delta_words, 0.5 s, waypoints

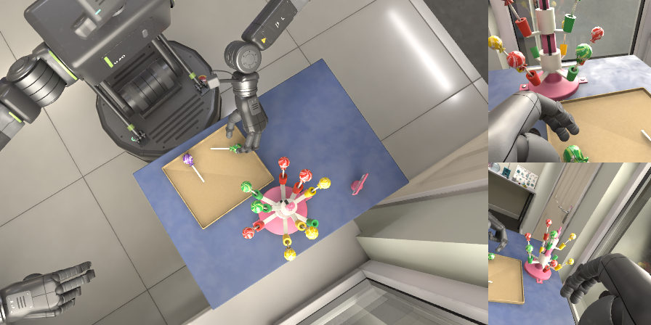R -340 839 -81, 38 89 24, 90 -42 12, 34, tips 15 22 125, 23 71 126, 6 71 126, -10 40 66, -21 39 59. L -30 1044 228, -39 81 -43, -64 10 76, 33, tips 15 -23 124, 24 -71 126, 6 -71 125, -10 -40 66, -21 -39 60. Camera 1899, -1 99 16, 100 1 0

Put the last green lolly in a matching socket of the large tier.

R right 1 up 1 open 1t500500500i500500500m500501500r500500500l500500500 L right 7 down 32 near 8 tipaway 0 open 1t500500500r500499499l500500500
